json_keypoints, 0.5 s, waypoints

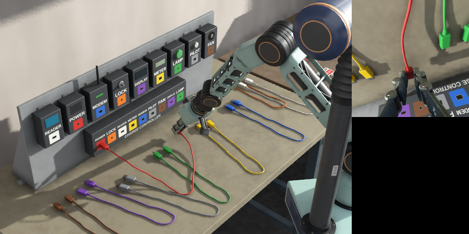R 514 422 42, 50 30 -81, -51 86 1, 15. Base. Camera -1043 616 1209, 81 -9 -58, -12 -99 0
{"arm": {"points": [453.8, 386.0, 139.6, 522.7, 407.5, 42.1, 504.9, 437.3, 42.3]}, "base": [0.0, 0.0, 0.000]}

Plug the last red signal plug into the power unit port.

{"arm": {"points": [352.1, 518.9, 238.8, 414.3, 551.9, 141.1, 402.7, 568.1, 141.2]}}
